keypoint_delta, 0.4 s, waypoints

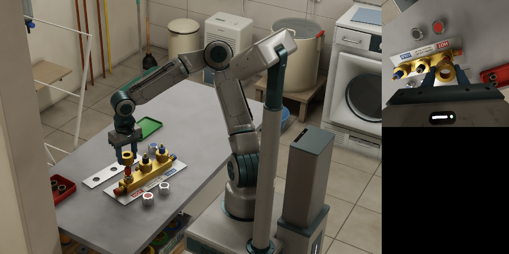R -221 1244 1692, 1 100 0, -81 1 -58, 46. Base. Camera 1387, 0 55 84, 100 0 0

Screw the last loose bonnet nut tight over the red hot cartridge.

R500533500491500494508500506 B500500500
